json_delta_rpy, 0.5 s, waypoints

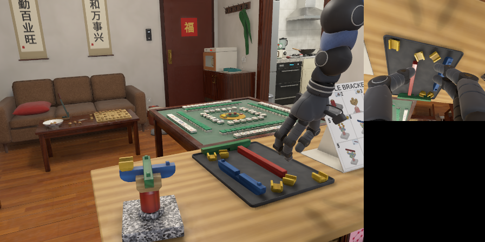R 659 -93 130, 30 11 -95, -26 97 3, 43, tips 0 -33 177, 15 32 178, -15 32 178. Base. Camera 61 411 430, 92 -28 -27, -30 -95 -4

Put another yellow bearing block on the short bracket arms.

{"arm": {"position": {"x": 3.3, "y": -106.3, "z": -44.7}, "rotation": {"roll": -4.0, "pitch": 17.8, "yaw": -12.9}, "thumb": {"thumb_x": 0.0, "thumb_y": -0.1, "thumb_z": 0.0}, "index": {"index_x": 0.0, "index_y": -0.4, "index_z": -0.1}, "middle": {"middle_x": 0.0, "middle_y": 0.4, "middle_z": -0.1}}, "base": {"forward": -0.2, "left": 0.0, "turn_left": 0.0}}
